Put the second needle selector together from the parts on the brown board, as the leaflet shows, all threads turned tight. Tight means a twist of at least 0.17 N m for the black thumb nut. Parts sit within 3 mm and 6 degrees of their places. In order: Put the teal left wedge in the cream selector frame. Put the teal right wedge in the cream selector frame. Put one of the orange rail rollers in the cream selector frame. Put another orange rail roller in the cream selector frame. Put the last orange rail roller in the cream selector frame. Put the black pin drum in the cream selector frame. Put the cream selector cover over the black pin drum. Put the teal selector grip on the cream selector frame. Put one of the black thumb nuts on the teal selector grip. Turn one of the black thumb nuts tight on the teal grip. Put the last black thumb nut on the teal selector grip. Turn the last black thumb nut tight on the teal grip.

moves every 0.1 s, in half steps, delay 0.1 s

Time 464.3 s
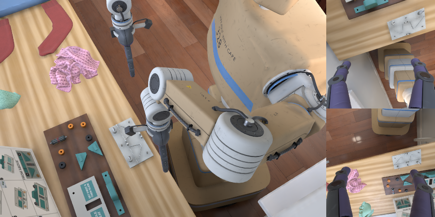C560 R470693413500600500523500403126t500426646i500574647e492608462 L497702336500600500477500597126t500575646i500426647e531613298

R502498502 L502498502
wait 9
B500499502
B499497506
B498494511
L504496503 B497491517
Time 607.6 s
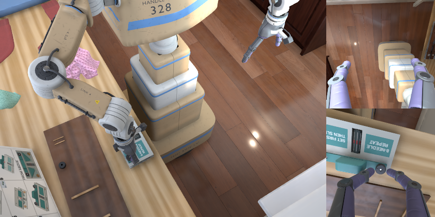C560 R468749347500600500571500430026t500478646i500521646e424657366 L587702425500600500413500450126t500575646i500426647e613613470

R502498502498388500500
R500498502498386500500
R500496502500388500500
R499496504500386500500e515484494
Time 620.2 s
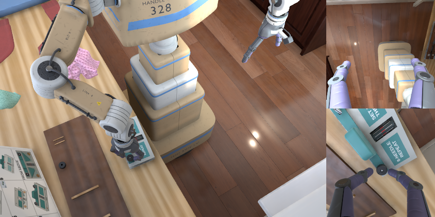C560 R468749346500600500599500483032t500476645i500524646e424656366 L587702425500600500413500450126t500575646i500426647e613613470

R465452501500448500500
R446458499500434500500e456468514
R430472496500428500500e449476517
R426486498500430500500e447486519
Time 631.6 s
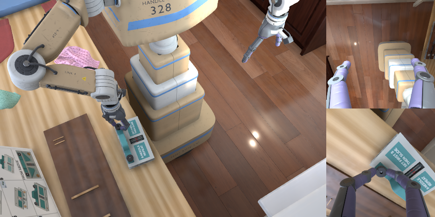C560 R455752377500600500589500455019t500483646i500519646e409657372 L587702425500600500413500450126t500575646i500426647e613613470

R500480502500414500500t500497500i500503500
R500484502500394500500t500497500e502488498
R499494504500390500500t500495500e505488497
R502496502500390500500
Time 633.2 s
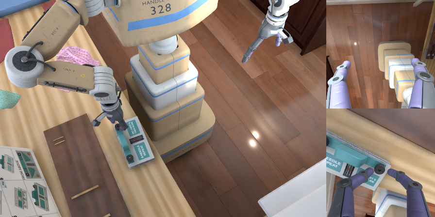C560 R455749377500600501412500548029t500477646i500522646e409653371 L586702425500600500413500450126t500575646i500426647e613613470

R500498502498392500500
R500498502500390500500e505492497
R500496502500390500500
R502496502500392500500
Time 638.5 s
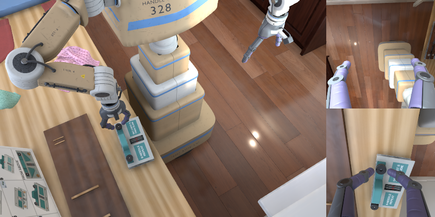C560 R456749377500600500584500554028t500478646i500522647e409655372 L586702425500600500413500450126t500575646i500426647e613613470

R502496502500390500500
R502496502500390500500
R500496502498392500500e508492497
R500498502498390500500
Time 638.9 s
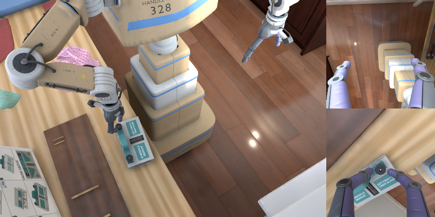C560 R456749377500600500507500600028t500477646i500522647e409655372 L586702425500600500413500450126t500575646i500426647e613613470

R500498502500394500500
R500496502500394500500
R500496502498392500500
R500498502498390500500
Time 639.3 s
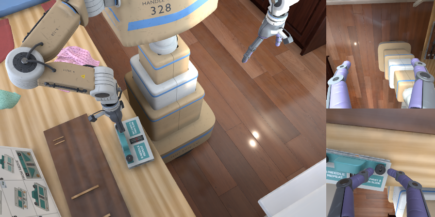C560 R456749377500600501441500581029t500477646i500522647e409655371 L586702425500600500413500450126t500575646i500426647e613613470

R500498502500392500500e506494497
R500496502500392500500
R500496502498394500500
R500496502498394500500
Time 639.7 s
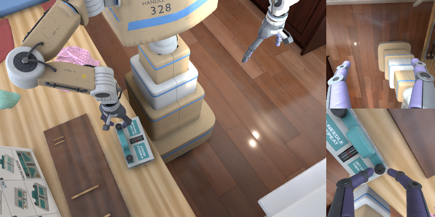C560 R455749377500600500400500502029t500477646i500522647e409654371 L587702425500600500413500450126t500575646i500426647e613613470

R500498502500392500500e506492497
R502498502500390500500
R502498502500392500500
R500506502500394500500
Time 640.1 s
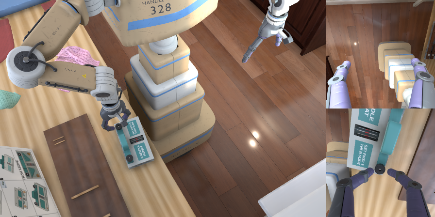C560 R456749377500600500430500429029t500477646i500522647e410653371 L587702425500600500413500450126t500575646i500426647e613613470

R500512502500400500500
R500508502500436500500
R500502502500476500500
hold
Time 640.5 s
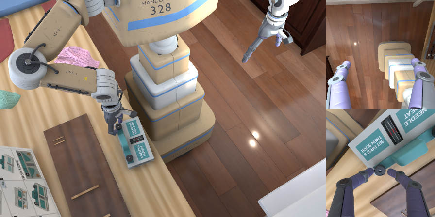C560 R455752377499600500472500404029t500477646i500522647e411654371 L586702425500600500413500450126t500575646i500426647e613613470

hold
R503496505t500505500i500495500
R505496505
Rt500505500i500495500
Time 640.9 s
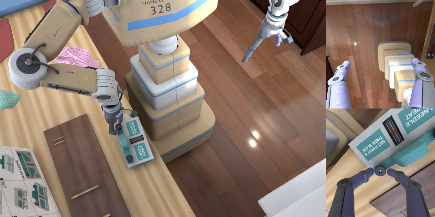C560 R456752377499600500472500404023t500480646i500520647e411654370 L586702425500600500413500450126t500575646i500426647e613613470

R502496502500508500500t500501499i500498499
R500496502500546500500t500504498i500492497
R500498502500586500500t500508497i500487495e498500500
R500498502500604500500t500510497i500485495
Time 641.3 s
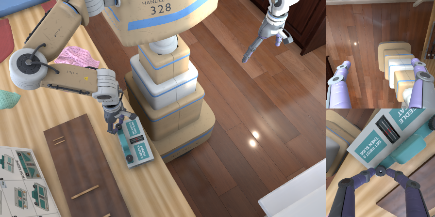C560 R456752377500600501450500413021t500481646i500518646e411655371 L586702425500600500413500450126t500575646i500426647e613613470

R502496502498610500500
R501496504498610500500
R499496504500610500500i500486495e504496499
R500496502500608500500
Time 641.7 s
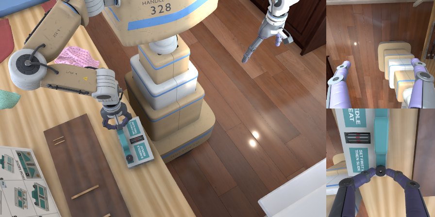C560 R456752378500600500403500478019t500482646i500518646e410656371 L586702425500600500413500450126t500575646i500426647e613613470

R500496502500608500500
R500496502500606500500
R500496502500606500500
R502496502500608500500
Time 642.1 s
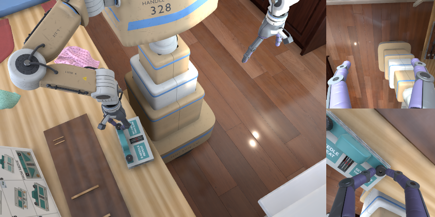C560 R456752377501600500423500564019t500482646i500518646e410656371 L586702425500600500413500450126t500575646i500426647e613613470

R502496502500608500500
R502496502500608500500e508496497
R499496504502610500500
R500496502502608500500
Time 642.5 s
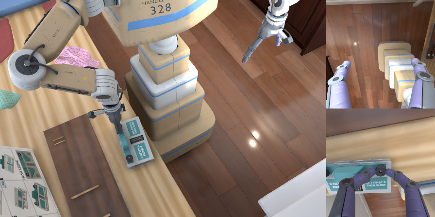C560 R456752378501600500494500600019t500482646i500518646e410656371 L587702425500600500413500450126t500575646i500426647e613613470

R500496502500608502500
R502496502500608502500
R502496502500608500500
R500496502500608500500e498500500
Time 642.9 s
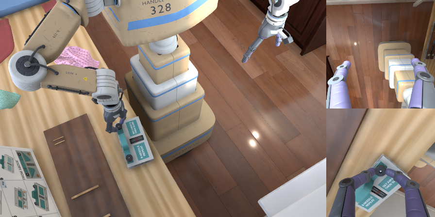C560 R456752377500600500569500572019t500482646i500518646e410658371 L586702425500600500413500450126t500575646i500426647e613613470

R500496502500608500500
R502496502500608500500
R502496502500608500500
R500496502500610500500e504498499
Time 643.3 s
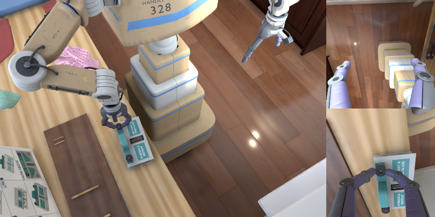C560 R456752377500600500600500499019t500482646i500518646e410658372 L586702425500600500413500450126t500575646i500426647e613613470

R500496502500600500500
R500496502500562500500
hold
hold
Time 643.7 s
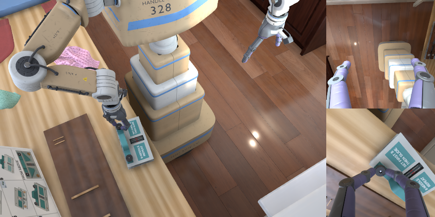C560 R456752377500600500588500452019t500482646i500518646e410658371 L586702425500600500413500450126t500575646i500426647e613613470

hold
R502494502t500505499i500493498
R502492502500494500500t500499500i500499500
R500486502500456500500t500498500i500502500
R500482502498414500500t500496500i500504500
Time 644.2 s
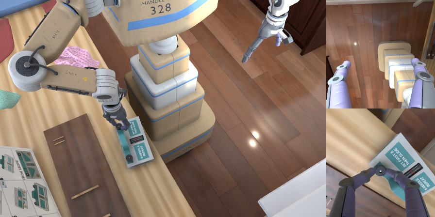C560 R456751377500600500591500458022t500480646i500519647e410658371 L586702425500600500413500450126t500575646i500426647e613613470

R501486504498394500500
R501494504500390500500t500498500e506492497
R500496502500392500500
R500496502500392500500
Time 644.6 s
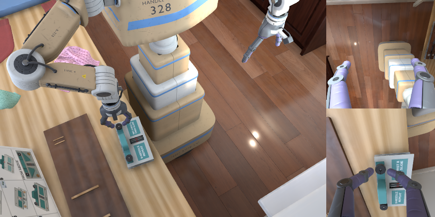C560 R456749377500600500594500534028t500477646i500522647e409656372 L586702425500600500413500450126t500575646i500426647e613613470

R499498504500392500500
R500498502500392500500
R500496502500392500500e508494497
R500496502498394500500
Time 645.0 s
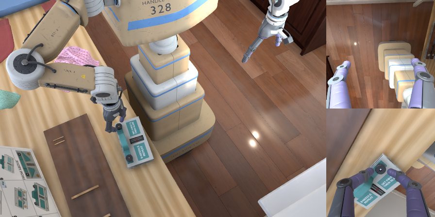C560 R456749378500600501531499595028t500477646i500522647e409656372 L586702425500600500413500450126t500575646i500426647e613613470

R502498502498392500500
R502498502500394500500
R500496502500392500500
R500496502498392500500e502496498
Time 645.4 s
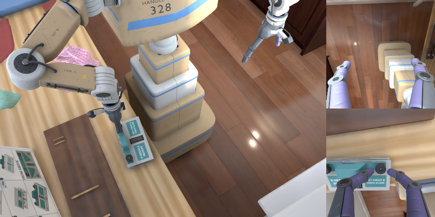C560 R456749377500600501461500592028t500477646i500522647e409656371 L586702425500600500413500450126t500575646i500426647e613613470

R499498504498390500500
R500498502500390500500
R500496502500392500500e506492497
R500496502500392500500
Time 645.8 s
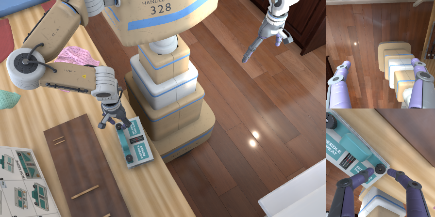C560 R456749377500600501406500534028t500477646i500522647e409655371 L586702425500600500413500450126t500575646i500426647e613613470

R500496502500392500500
R500498502500392500500
R500498502498390500500
R500498502498392500500e504498499
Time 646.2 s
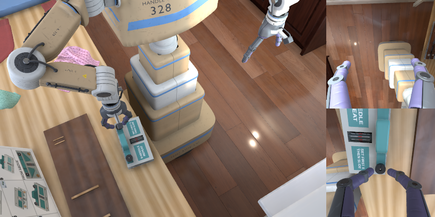C560 R456749377500600500416500446028t500477646i500522647e410654371 L586702425500600500413500450126t500575646i500426647e613613470

R500506502500392500500
R502514502500402500500
R502510502500436500500
hold
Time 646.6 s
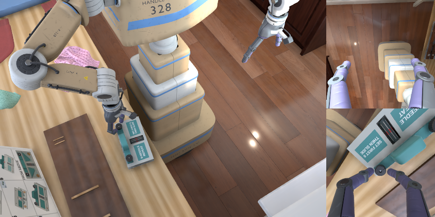C560 R456752377499600500467500405028t500477646i500522647e411655371 L587702425500600500413500450126t500575646i500426647e613613470

R500498502
R500498502500500498500
hold
R500496502500500500500
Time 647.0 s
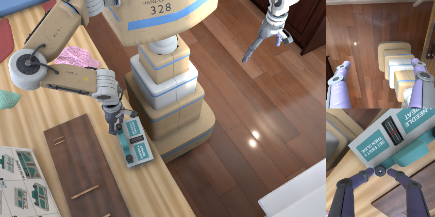C560 R456752377500600500469500405028t500477646i500522647e410655371 L586702425500600500413500450126t500575646i500426647e613613470

Rt500506500i500494500
R502496502
Rt500506500
Rt500502499i500497499
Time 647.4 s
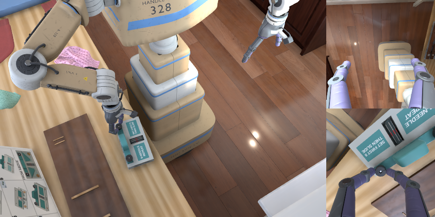C560 R456752377500600500469500405021t500481647i500519647e410655371 L586702425500600500413500450126t500575646i500426647e613613470

R502498502t500506498i500491497
Rt500509496i500486494
Rt500511496i500484494
Rt500511496i500484494
R499496504500508500500
R500496502500546500500e504496499
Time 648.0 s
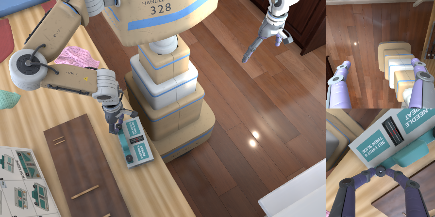C560 R456752377500600500468500405020t500482646i500518647e411655371 L586702425500600500413500450126t500575646i500426647e613613470

R500496502500586500500
R500496502500604500500
R499496504500610500500
R499496504500610502500e505498497
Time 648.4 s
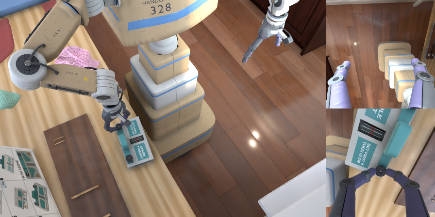C560 R456752377500600500413501451019t500482646i500518647e410656371 L586702425500600500413500450126t500575646i500426647e613613470

R500496502500608502500
R502496502500606500500
R502496502500610500500
R500496502500608500500
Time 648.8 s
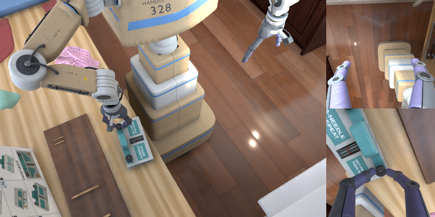C560 R456752378500600501404500530019t500482646i500518647e410656371 L586702425500600500413500450126t500575646i500426647e613613470

R500496502500610500500
R501496504500610500500e504498499
R501496504500610502500
R502496502500612502500
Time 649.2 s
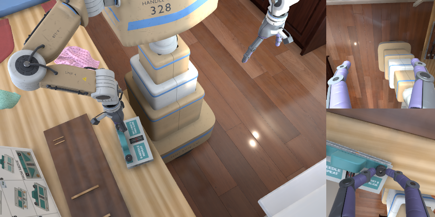C560 R456752378500600500456500590019t500482646i500518647e410657371 L586702425500600500413500450126t500575646i500426647e613613470

R500496502500610500500
R500496502500606500500
R500496502500610500500e504500499
R502496502500612500500
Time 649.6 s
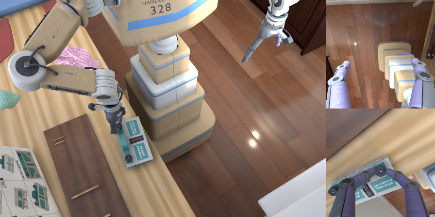C560 R456752378500600500527500596019t500482646i500518647e409658372 L586702425500600500413500450126t500575646i500426647e613613470

R502496502500608500500
R502496502500608500500
R502496502500610500500
R500496502500608500500e504498499
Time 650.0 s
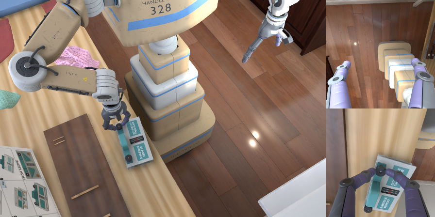C560 R456752378500600500593500536019t500482646i500518647e409659372 L586702425500600500413500450126t500575646i500426647e613613470

R500496502500608500500
R500496502500610500500
R500496502500600500500
R500496502500562500500
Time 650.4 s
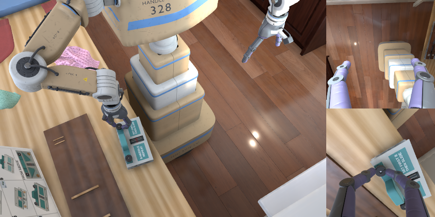C560 R456752377500600500591500459019t500482646i500518647e410659372 L587702425500600500413500450126t500575646i500426647e613613470

R502496502500524500500
hold
hold
R500494502t500508497i500488496
R500492502500492500500t500503499i500496499
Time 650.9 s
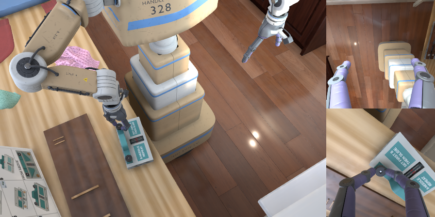C560 R456752377500600500586500450019t500482646i500518647e410659372 L586702425500600500413500450126t500575646i500426647e613613470

R500486502500454500500t500499500i500501500
R499480504500414500500t500497500i500503500e500486498
R499484504500396500500t500496500i500503500e505484497
R502492502500392500500i500503500
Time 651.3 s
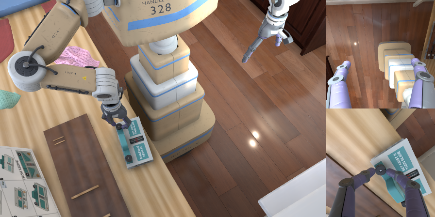C560 R456750378500600500598500481023t500481646i500520647e409658372 L586702425500600500413500450126t500575646i500426647e613613470

R502496502500390500500
R500498502500392500500
R499498504500392500500
R499498504500390500500e505492497
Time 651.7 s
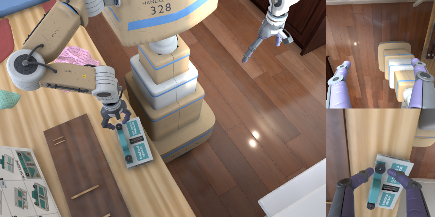C560 R456749378500600500581500558029t500477646i500522647e409657372 L587702425500600500413500450126t500575646i500426647e613613470

R500496502498392500500
R502496502498394500500
R500498502500392500500
R500498502500390500500
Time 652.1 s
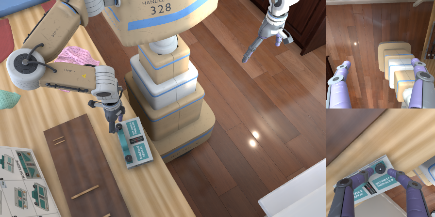C560 R456749378500600500502500600029t500477646i500522647e409656371 L587702425500600500413500450126t500575646i500426647e613613470

R500496502500392500500
R500496502500392500500e505492497
R500498502498390500500
R500498502498390500500
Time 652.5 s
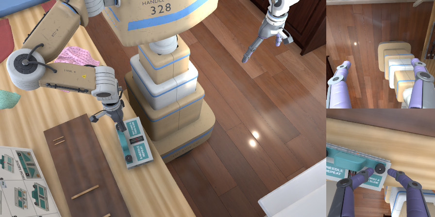C560 R456749378500600501429500570029t500477646i500522647e410655371 L586702425500600500413500450126t500575646i500426647e613613470

R500496502500392500500
R500496502500394500500
R500496502500390500500
R502498502500392500500e506496497
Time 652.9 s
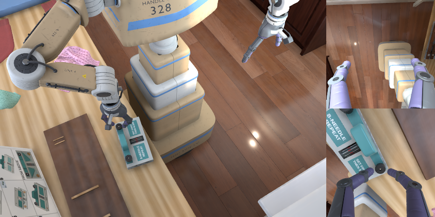C560 R456749378500600500400500495029t500477646i500522647e410656371 L586702425500600500413500450126t500575646i500426647e613613470

R502498502500392500500
R500498502500392500500
R500508502500390498500e504498499
R500516502500398498500
